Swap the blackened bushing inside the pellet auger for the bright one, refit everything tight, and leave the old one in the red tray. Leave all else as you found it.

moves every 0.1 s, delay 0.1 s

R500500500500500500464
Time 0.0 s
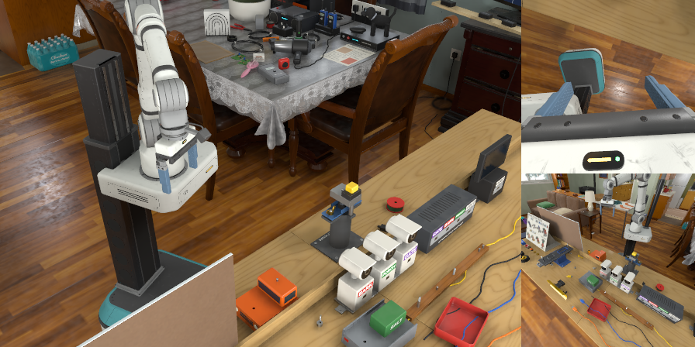C535 R448693521500600499456499410110e420617608

R507501502500501500500
R518503505500502500500
R532506509501503500500
R544508513501504500500
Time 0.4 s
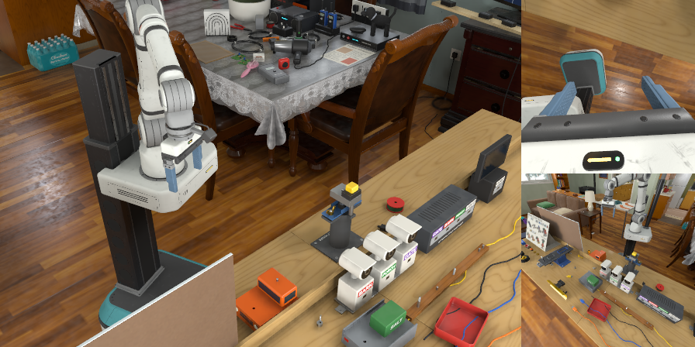C535 R455694523500600500454500411091e421617608

R551510515500505500500
R553510515500505500500
R553510515500505499500
R553510515500505499500
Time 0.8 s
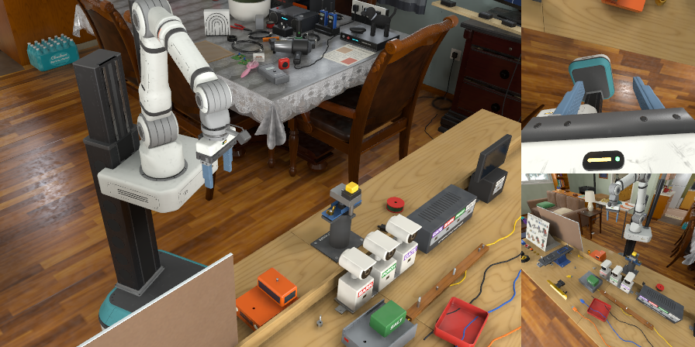C535 R477699530500600500448500415074e428618605

R553510515500505500500
R553510515500506500500
R552511515500506499500
R552510515500505499500
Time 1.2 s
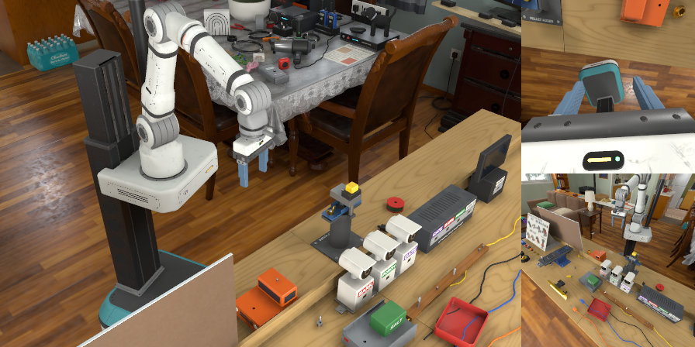C535 R497702535499600500442499419074e435620602

R552510515500505499500
R553510515500505500500
R553510515500505500500
R552510515500505499500
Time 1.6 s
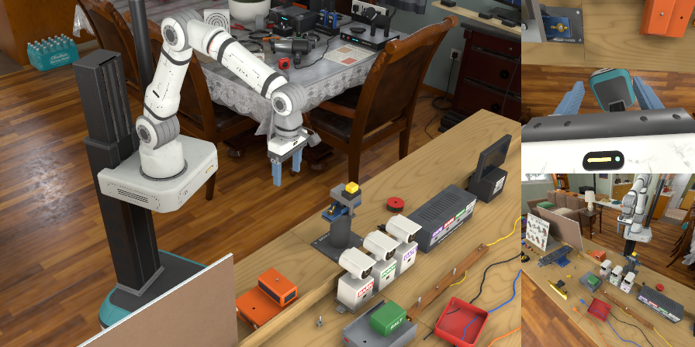C535 R522707542499600500435499424074e451626598

R552511515500505499500
R552510515500505499500
R553510515500505500500
R552510515500505500500
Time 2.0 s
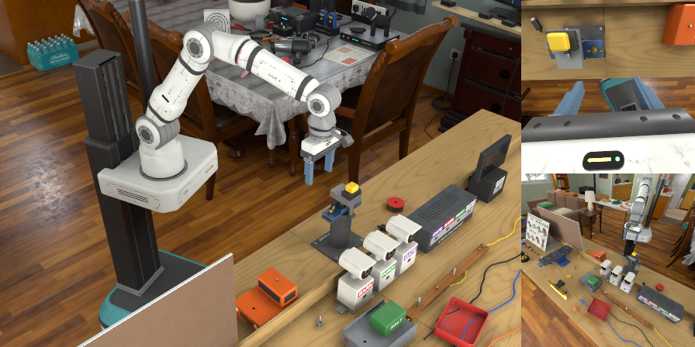C535 R544712549499600500430499429074e466635595

R545509513500505499500
R534507510
R519503506500502499500
R508501502
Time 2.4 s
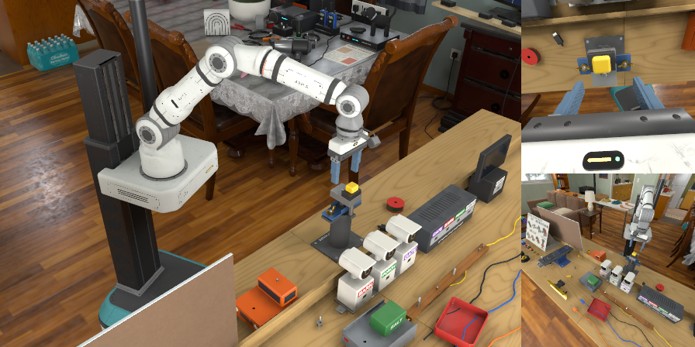C535 R558715553500600500426499432074e476642595

R501500500
hold
hold
hold
R500512501
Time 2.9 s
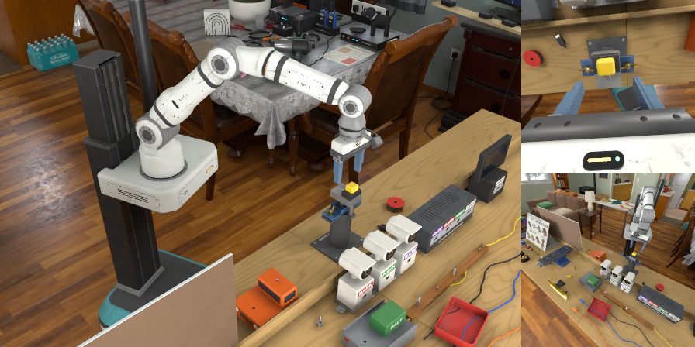C535 R559715553500600500426500433074e477644595

R500525501
R500536501
R500538501500499500500
R500531501
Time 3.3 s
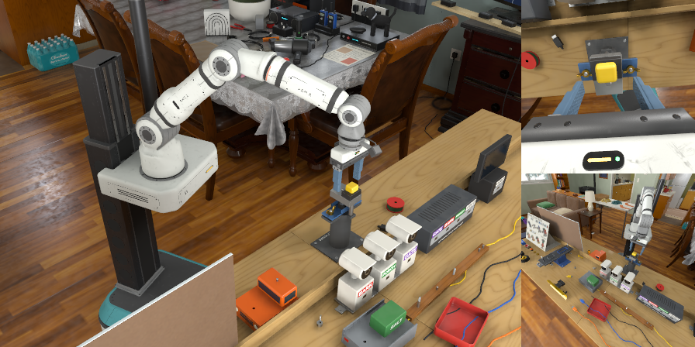C535 R559726554500600500426500433074e479646594

R500520500
R500509500
hold
R500500500
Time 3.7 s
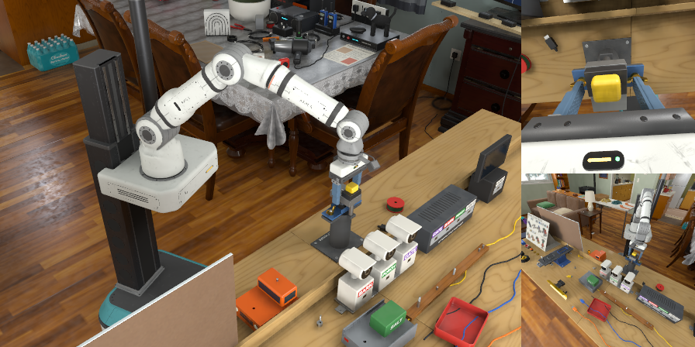C535 R560733554500600500426500432074e480647593

hold
R499500500500500500460
R499499500500500500460
R500499500500500500460
R500499500500500500460
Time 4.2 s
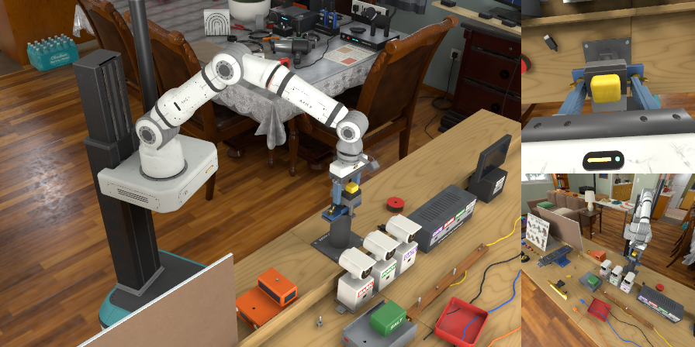C535 R559733554500600500426500432057e480647593

R500500500500500500460
R500500500500500500490
R500498500500500500490
R500491500500500500490
R500481500
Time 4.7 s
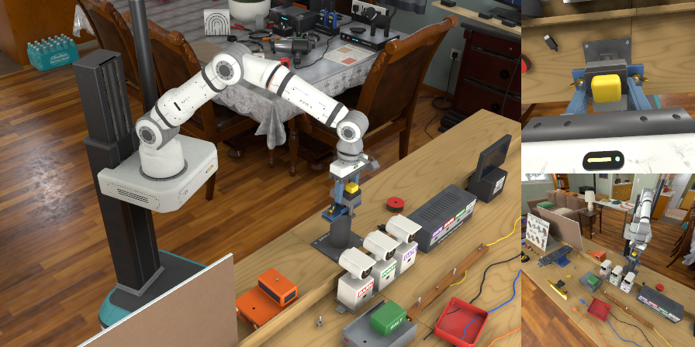C535 R559733554500600500426500432052e480647593

R499472499
R495471497
R483478485
R471488473
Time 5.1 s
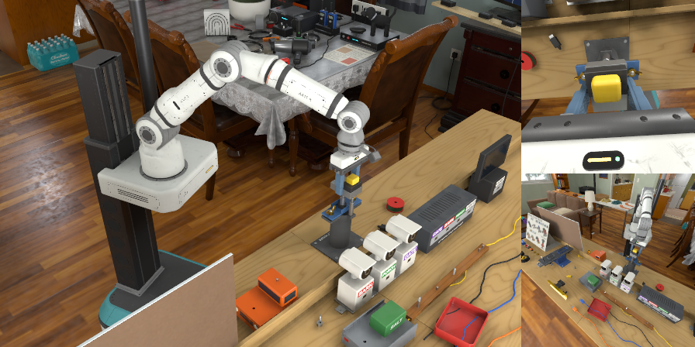C535 R558724553500600500426500432052e476644593

R464503466
R464518467
R467529470
R470536473
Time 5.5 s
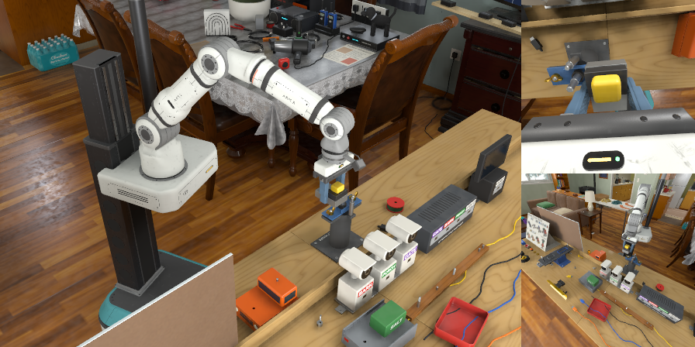C535 R544728539500600500426500432052e470641588

R475541478
R480545482
R484547485
R486550488
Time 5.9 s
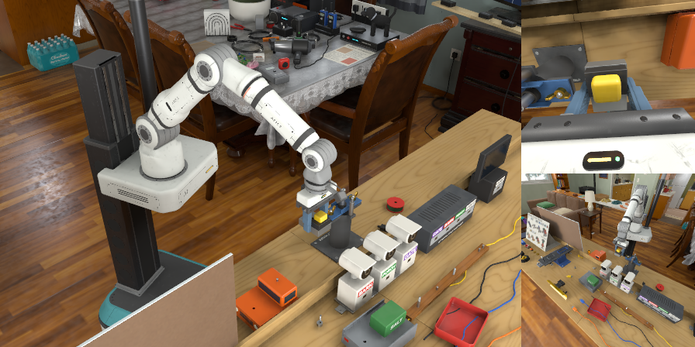C535 R534746530500600500426500432052e470646580

R490551492
R494551495
R497546497
R498539499
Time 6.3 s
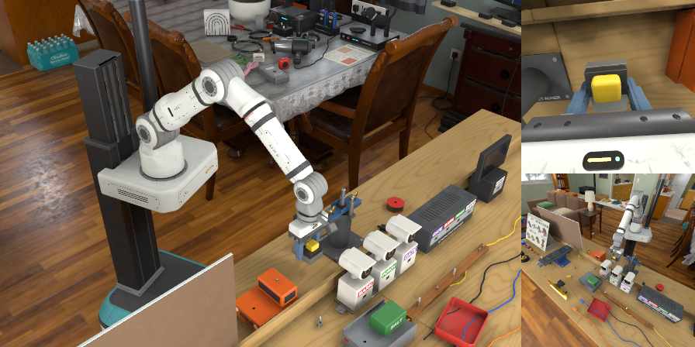C535 R531769526500600500426500432052e475655574

R499526501
R499514501
R500505501
hold
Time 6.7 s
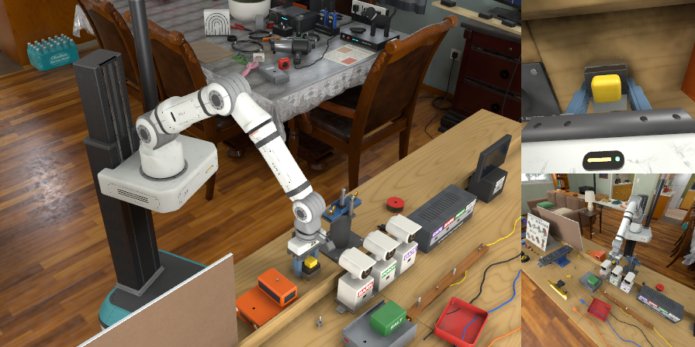C535 R530779526500600500426500432052e478659572

hold
R499502500500500500512
hold
hold
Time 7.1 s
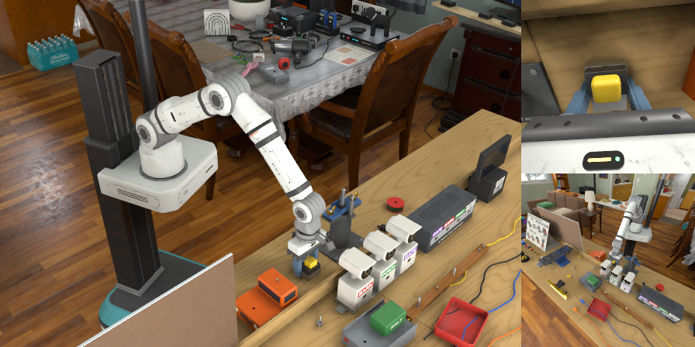C535 R530779526500600500426500432056e478660572

R500501500
hold
hold
R500494500
R500483500
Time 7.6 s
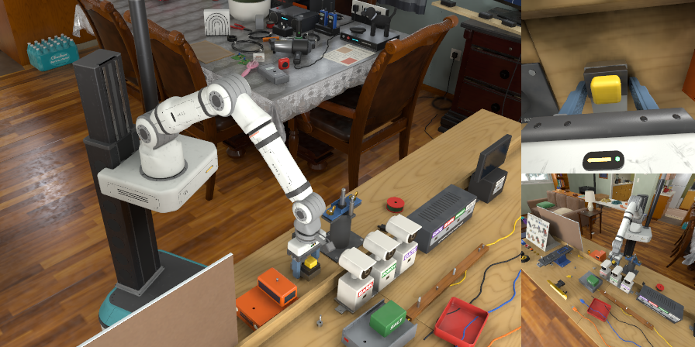C535 R530780526500600500426500432064e477659572

R500470500500498500500
R500462501500495500500
R500460502500490500500
R501462504500485500500
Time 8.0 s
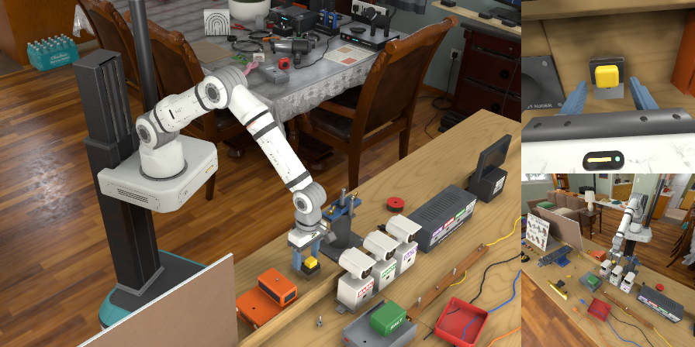C535 R530767526500600500430500429064e473652576

R502464507500482500500
R504465510501481500500
R505466513501481500500
R506468516500481500500
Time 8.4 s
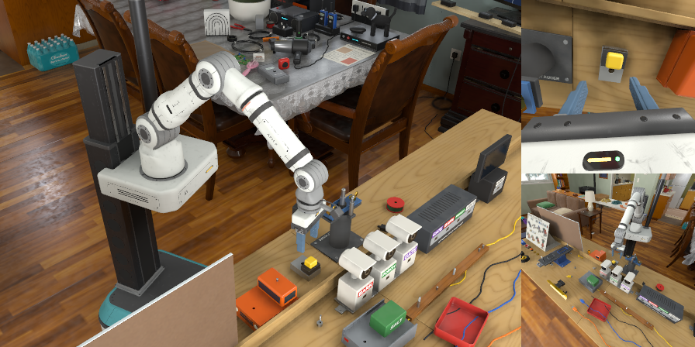C535 R532752530500600500451500413064e470645581

R507471520500481500500
R509473523500481500500
R510476525500481500500
R511480528500481500500
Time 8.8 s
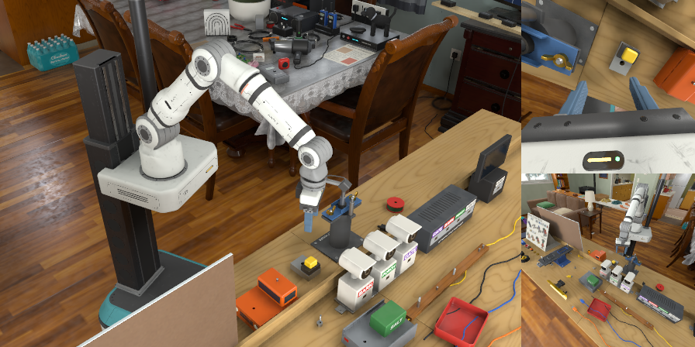C535 R535740538500600500477500403064e467639588

R511484530500481500500
R512488532501481500500
R512496531501481500500
R511506529500481500500
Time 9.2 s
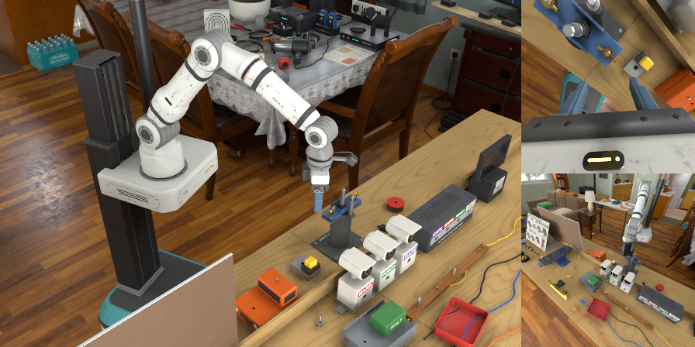C535 R540733551500600500505500400064e467636595

R508514521500486500500
R504517510500493500500
R499513499500497500500
R494506491501497500500
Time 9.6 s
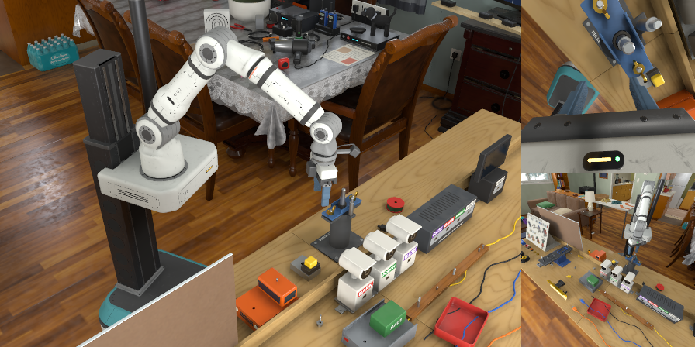C535 R543739558500600499522500402064e470637597

R494501486501497499500
R499500484500496499500
R507500485500495500500
R515500486499495500500
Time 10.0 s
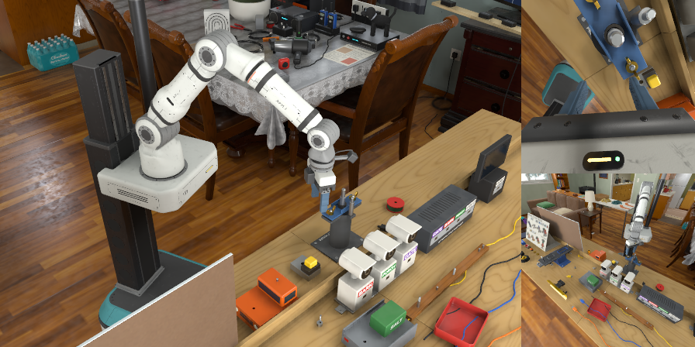C535 R541740553500600500527500404063e470639593

R520500493499494500500
R524499506500492500500
R518499519500492500500
R503500527500492500500
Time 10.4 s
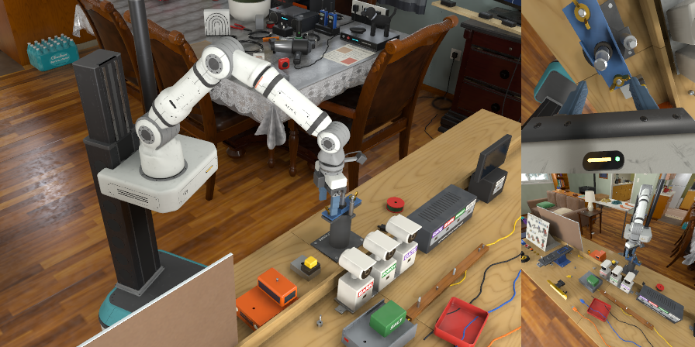C535 R550740553500600500537500407064e475643593

R485499525500491500500
R472499513500491500500
R469499495500492500500
R473499479501492500500
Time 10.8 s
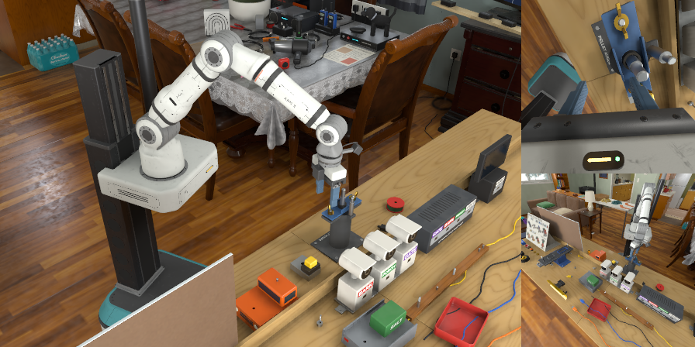C535 R545740560500600500547500412064e471638597

R487499472501492500500
R507500472500492500500
R522500483499492501500
R527500498499493500500
